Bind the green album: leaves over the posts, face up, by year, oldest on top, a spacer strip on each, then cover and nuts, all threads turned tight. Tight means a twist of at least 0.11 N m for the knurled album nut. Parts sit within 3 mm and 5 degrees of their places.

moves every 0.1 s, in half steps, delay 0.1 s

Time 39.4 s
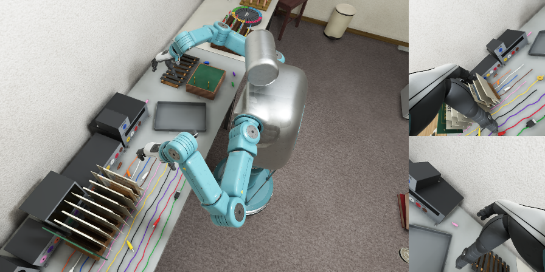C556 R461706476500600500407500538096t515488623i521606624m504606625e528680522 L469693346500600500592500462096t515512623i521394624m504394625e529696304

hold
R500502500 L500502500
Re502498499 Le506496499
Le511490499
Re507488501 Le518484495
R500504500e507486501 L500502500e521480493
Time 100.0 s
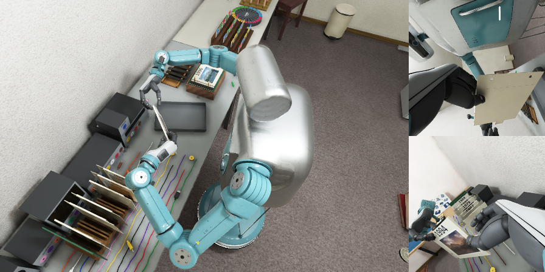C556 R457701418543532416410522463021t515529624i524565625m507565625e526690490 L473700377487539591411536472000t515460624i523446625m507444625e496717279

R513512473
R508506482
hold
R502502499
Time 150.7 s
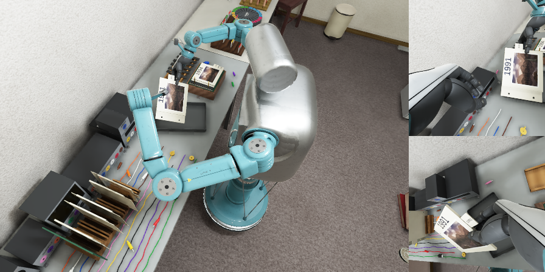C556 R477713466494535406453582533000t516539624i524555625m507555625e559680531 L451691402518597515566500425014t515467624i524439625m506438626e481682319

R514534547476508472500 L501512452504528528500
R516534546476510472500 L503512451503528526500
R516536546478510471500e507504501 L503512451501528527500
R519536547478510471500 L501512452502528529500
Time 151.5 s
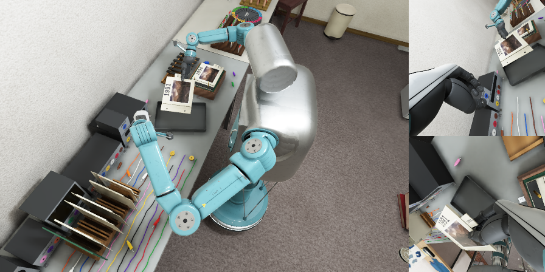C556 R483726486488503401493600504001t516539624i524555625m507554625e563684531 L450696382482597519525523406015t515468624i523438626m506438626e495689296

R506508511493502492500 L500514450504526528500
L500514450502526529500
L500514450502528529500
L500514450501528527500
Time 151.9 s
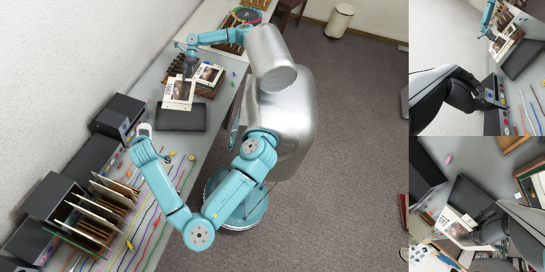C556 R484728488486499401500600499001t516539624i524555625m507554625e563685531 L450698371467591526500528404015t515468624i523438626m506438626e505690286

Ri498491497m499494498 L500514450502528529500
L500514450500528530500
L501514452502528529500
L500514454503526526500
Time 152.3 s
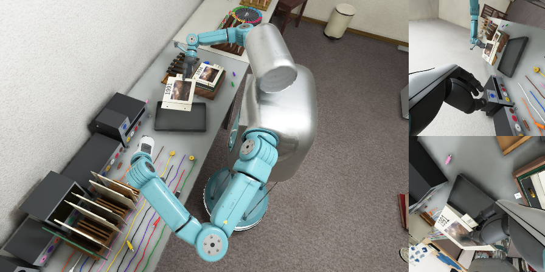C556 R484728488486499401500600499001t516539624i524555626m507555625e562685531 L450701361455582535475526407015t515468624i523438626m506438626e514689280

L500512462501520522500e524492485
L500510470500516516500
L499506482499510512500
hold
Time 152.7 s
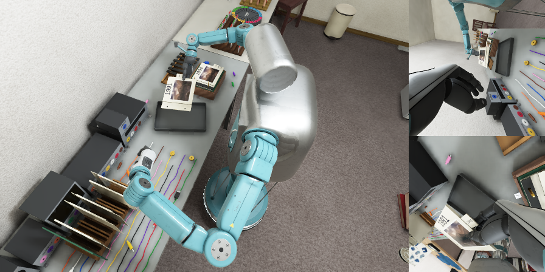C556 R484727488486499401499600499001t516539624i524555626m506554625e562685531 L449703353448573544457522413015t515468624i523438626m506438626e519689276

L499500498
hold
hold
B500496497
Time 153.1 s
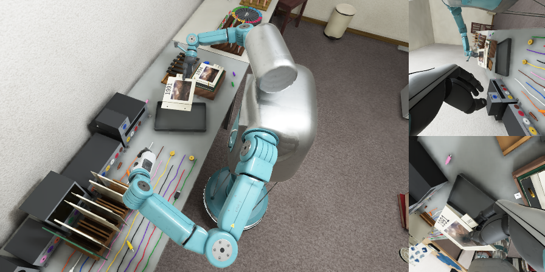C556 R484728488486499401499600499001t516539624i524555626m506554625e562685531 L449703352447572545455521413015t515468624i523438626m506438626e520689276

B499486490
R499502503500500500500 B498472479
B497459468
R502502508 B496449461
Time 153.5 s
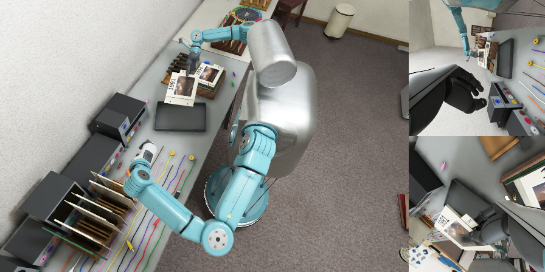C556 R491728500482499402500600500001t516539624i524555626m506554625e568685537 L450704365450572547451521416015t515468624i523438626m506438626e518689284

B496444457
B495443456
B495445457
B496452463
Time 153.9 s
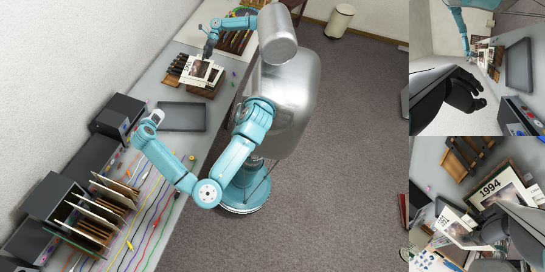C556 R513728535469499405499600499001t516539624i524555626m506554625e594685560 L455703407456572553440521423015t515468624i523438626m506438626e511689316

B498463471
B499476481
B499490491
hold
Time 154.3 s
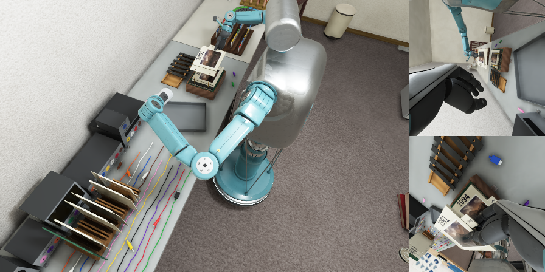C556 R529728555462499408499600499001t516539624i524555626m506554625e615685575 L460703432461572557434521428015t515468624i523438626m506438626e509689339

hold
hold
hold
hold
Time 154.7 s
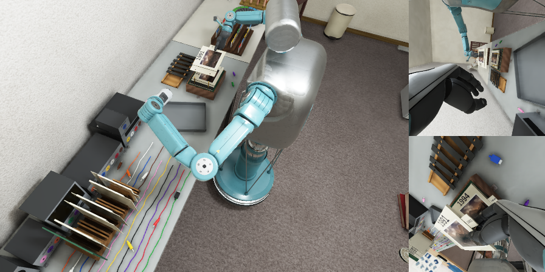C556 R529728554462499408499600499001t516539624i524555626m506554625e615685575 L460703431461572557434521428015t515468624i523438626m506438626e509689339

hold
hold
R500500500
hold
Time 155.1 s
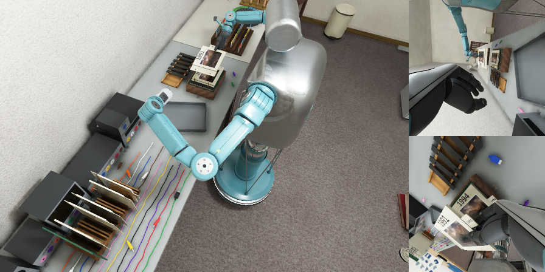C556 R529728554462499408499600499001t516539624i524555626m506554625e615685575 L460703431461572557434521428015t515468624i523438626m506438626e509689340

hold
R500506500
R500516500
R497530499499500503500
R497540499500500504500
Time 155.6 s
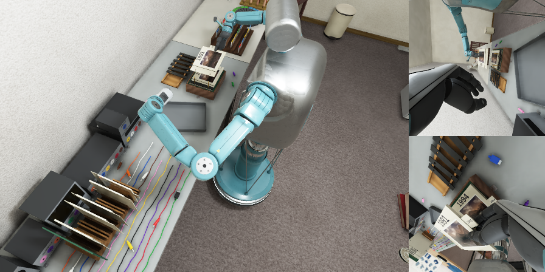C556 R529729554462499408499600499001t516539624i524555626m506554625e615686575 L460703431461572557434521428015t515468624i523438626m506438626e509689340

R497544499500500504500
R497542499500500504500
R499532498499500503500
R499520498
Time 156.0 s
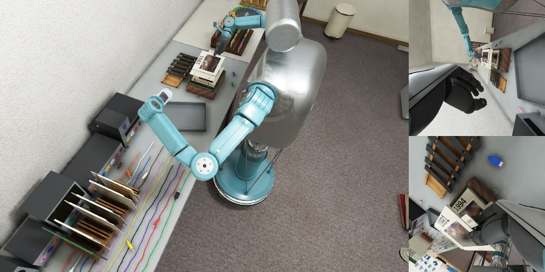C556 R528738554462498408496600499001t516539624i524555626m506554625e613690574 L460703431461572557434521428015t515468624i523438626m506438626e509689340

R500510500t501516494i498490496m500495498
hold
hold
hold
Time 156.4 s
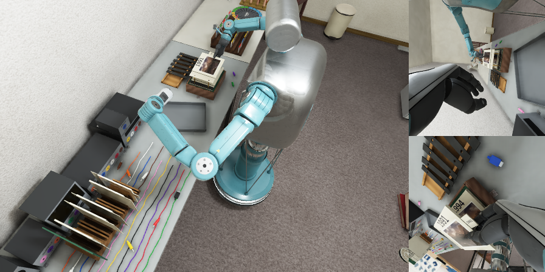C556 R528741554462498408496600499001t515539624i524554625m507555625e612692573 L460703431461572557434521428015t515468624i523438626m506438626e509689340

R498500501499500498500
R496502502498498496500
R496506502
R498508501
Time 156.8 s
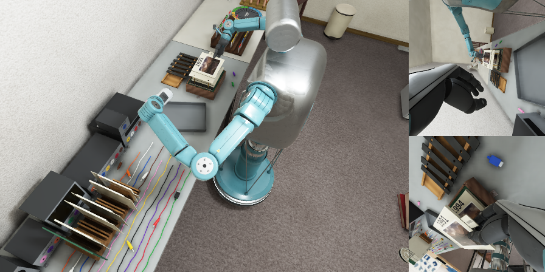C556 R528741554462498407497600499001t515539624i524554625m507555625e611692573 L460703431461572557434521428015t515468624i523438626m506438626e509689340

R500510500
R500512500
R500512500500498500500
R500512500500496500500
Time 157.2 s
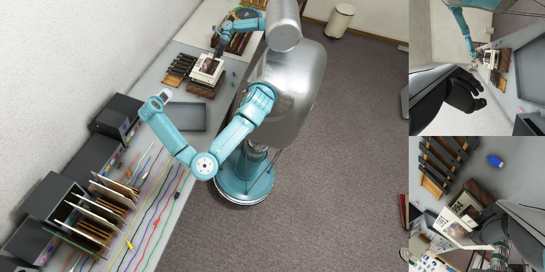C556 R528743554463498407498600498001t515539624i524554625m507555625e610693573 L460703431461572557434521428015t515468624i523438626m506438626e509689340

R500510500500502500500
R502508499500508500500
R500506500500502500500
R500506500500496500500
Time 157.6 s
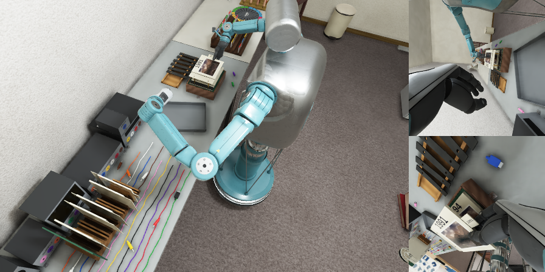C556 R528745554461498408498600498001t515539624i524554625m507555625e610694572 L460703431461572557434521428015t515468624i523438626m506438626e509689340

R498508501
R500506500500500500500
hold
hold
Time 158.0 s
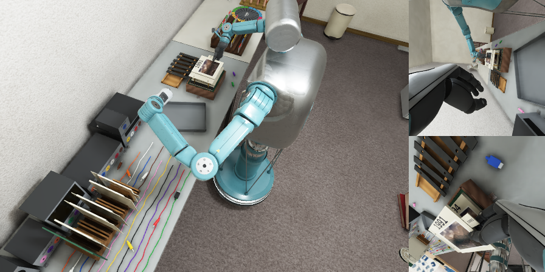C556 R528747554463498407498600498000t515539624i524554625m507555625e609695572 L460703431461572557434521428015t515468624i523438626m506438626e509689340

hold
R500492500502498499500
R502484499505496497500
R502480499507496496500
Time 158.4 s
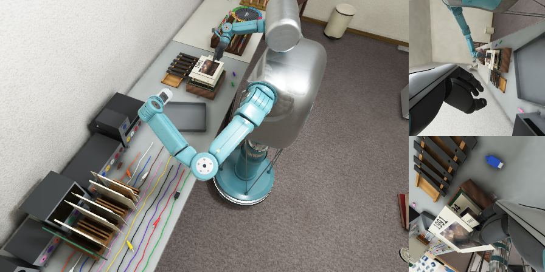C556 R528746554463498407498600499001t515539624i524554625m507555625e609695572 L460703431461572557434521428015t515468624i523438626m506438626e509689340

R503480501506496494500
R503488501503502496500
R500496500502508499500
R500502500501504502500
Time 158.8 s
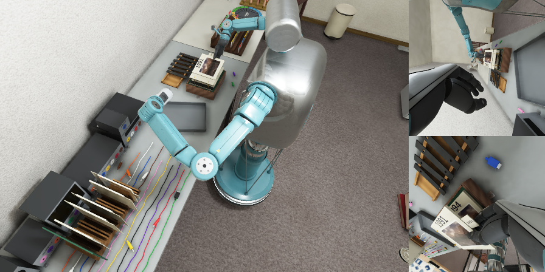C556 R528743554464503407501600503001t515539624i524554625m507555625e610692573 L460703431461572557434521428015t515468624i523438626m506438626e509689340

R500504500500498500500
R498508501497494499500
R498510501498492501500
R499510498501502502500
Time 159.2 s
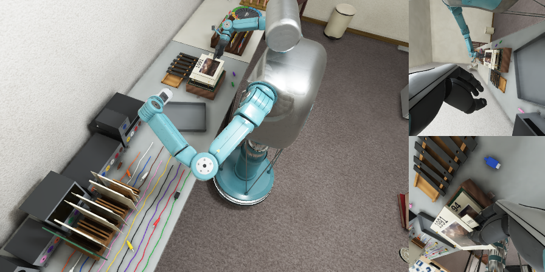C556 R528744554464503407501600503001t515539624i524554625m507555625e610692573 L460703431461572557434521428015t515468624i523438626m506438626e509689340

R502510499501510502500
R503508501500504500500
R500506500499494498500
R498506501
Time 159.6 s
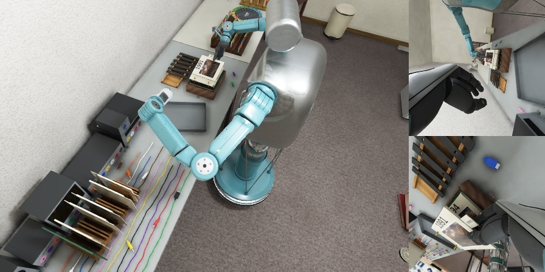C556 R528746554463503407501600503001t515539624i524554625m507555625e610693573 L460703431461572557434521428015t515468624i523438626m506438626e509689340

R500506500500500500500t503516494m499494497
hold
hold
hold
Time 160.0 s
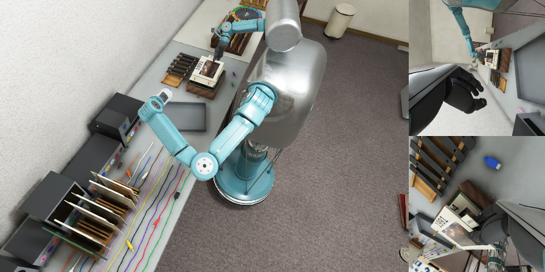C556 R528747554464503407501600503001t516539624i524554625m507555625e609694572 L460703431461572557434521428015t515468624i523438626m506438626e509689340

R500502500508502498500
R500504500515502494500
R501506502525500491500
R500508500532500487500
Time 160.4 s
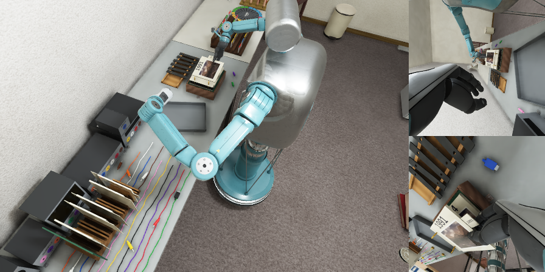C556 R528748554463509407503600508000t516539624i524554625m507555625e610693573 L460703431461572557434521428015t515468624i523438626m506438626e509689340

R499506498536500487500e503470510
R499506498538500486500
R499506498537500484500
R499506498535500485500
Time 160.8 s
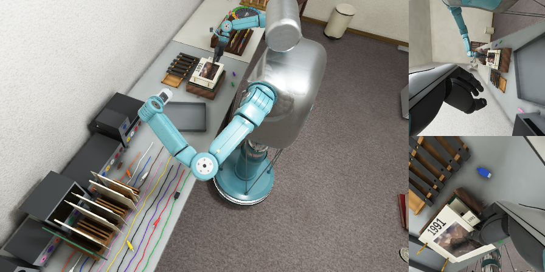C556 R528750554466535413512594533000t516539624i524554625m507555625e611687575 L460703431461572557434521428015t515468624i523438626m506438626e509689340

R500506500528500489500
R500504500521500493500t502511496i498492497m499494497
R500502500512500496500t500504499i499497499m500498499
Rt500499500i500500499m500501500
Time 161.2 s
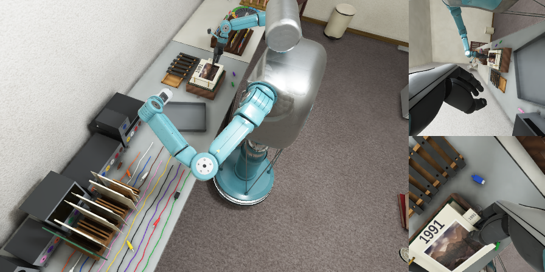C556 R528752554469555423520583552001t516540624i524556626m507556626e609685575 L460703431461572557434521428015t515468624i523438626m506438626e509689340

R500502500502500499500t500499500i500501500
Rt500498500i500501500m500502500
Rt500498500i500502500m500502500
Rt500496500i500504500m500504500
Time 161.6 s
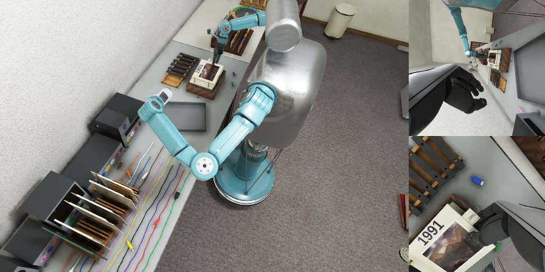C556 R528752554470557424521582553005t516537624i525558626m507557626e608685575 L460703431461572557434521428015t515468624i523438626m506438626e509689340

Rt500495500i499504499m500503499
Rt500497500
hold
Ri500499500
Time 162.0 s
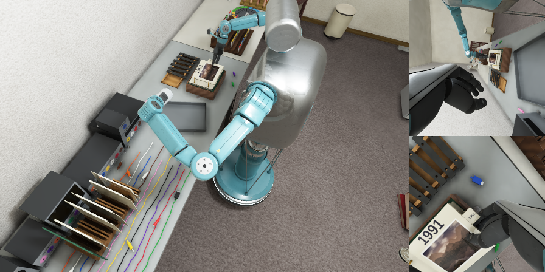C556 R528752554470557424520582553014t515533624i524562625m507561625e608685575 L460703431461572557434521428015t515468624i523438626m506438626e509689340

R503500505m499499500
R504500512
R508500519
R511500524
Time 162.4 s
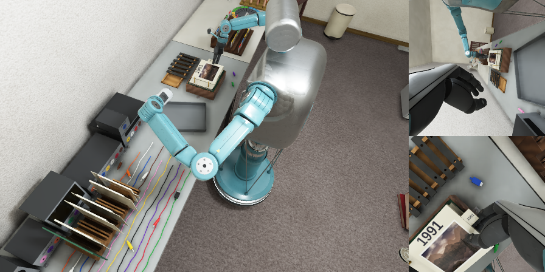C556 R528752555470557424520582553013t516533624i524561625m506561625e609685575 L460703431461572557434521428015t515468624i523438626m506438626e509689340

R511500528
R511500528
R510500527
R511500524
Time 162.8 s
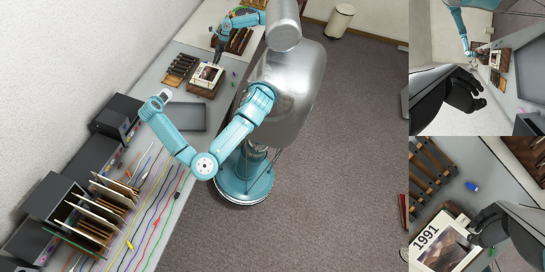C556 R531752561470557424520582553013t516533624i524561625m506561625e610684575 L460703431461572557434521428015t515468624i523438626m506438626e509689340

R510496522
R507492517
R503488510
R500488504
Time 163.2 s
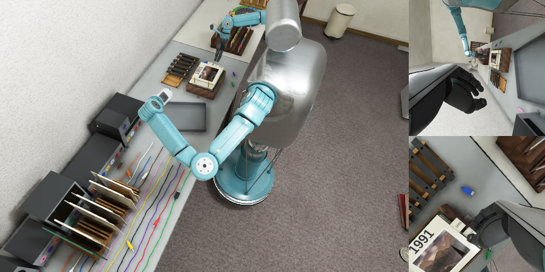C556 R532751565470557424520582553013t516533624i524561625m506561625e612684576 L460703431461572557434521428015t515468624i523438626m506438626e509689340

R500492500
R500496500
hold
hold
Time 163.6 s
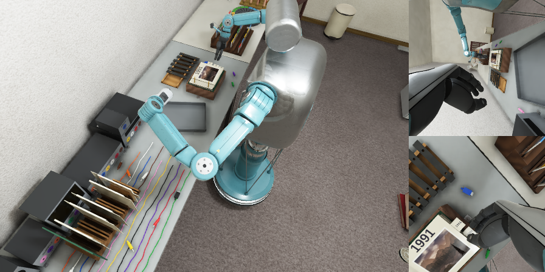C556 R532750565470557424520582553013t516533624i524561625m506561625e612683576 L460703431461572557434521428015t515468624i523438626m506438626e509689340

R500498500500496500500t500497500i500503500m500503500
R498494501501492502500t500493500i500507500m500508500
R496490505506488506500i500507500
R495490507507480510500
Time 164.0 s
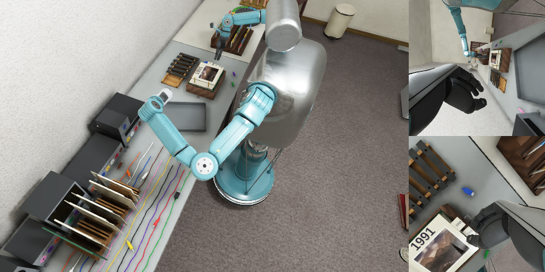C556 R532749566472557423517582555021t515529624i524565625m506565625e612683576 L460703431461572557434521428015t515468624i523438626m506438626e509689340

R494492510508472511500
R494496510509468513500
R492498511510466515500
R492500511513466516500
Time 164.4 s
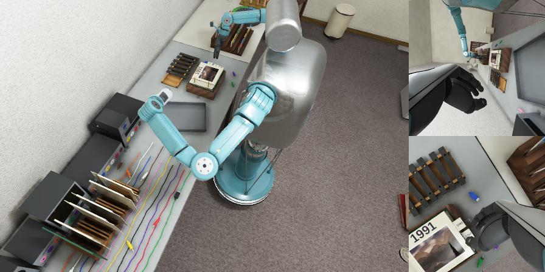C556 R532748568483561422498579562027t515526624i524568625m506568625e611683576 L460703431461572557434521428015t515468624i523438626m506438626e509689340

R492500511513466516500e494494501
R494500510510466515500
R494500510510464515500
R494500510513464516500
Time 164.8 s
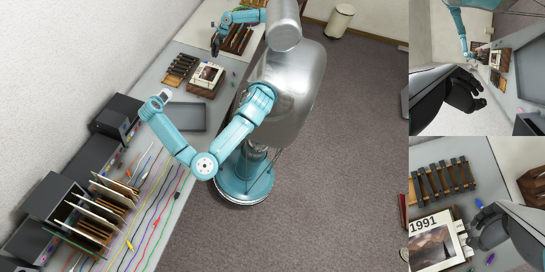C556 R531748570496566425473572564027t515526624i524568625m506568625e610682576 L460703431461572557434521428015t515468624i523438626m506438626e509689340

R492500511513466516500
R493500508510466515500
R493500508510466515500
R494500510510466515500
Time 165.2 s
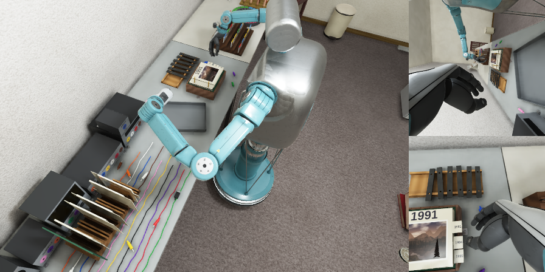C556 R529748572506572431449562560027t515526624i524568625m506569625e609683576 L460703431461572557434521428015t515468624i523438626m506438626e509689340

R494500510511464517500
R493500508513464516500
R495500507512466514500
R494500510510466515500
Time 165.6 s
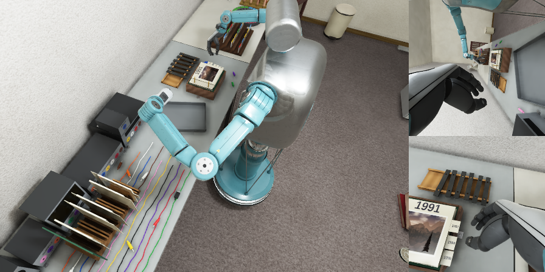C556 R528748575515579441428550549027t515526624i524568625m506569625e609684575 L460703431461572557434521428015t515468624i523438626m506438626e509689340

R494500510510466515500
R495502507512464514500
R495500507513464516500
R496500509511466517500
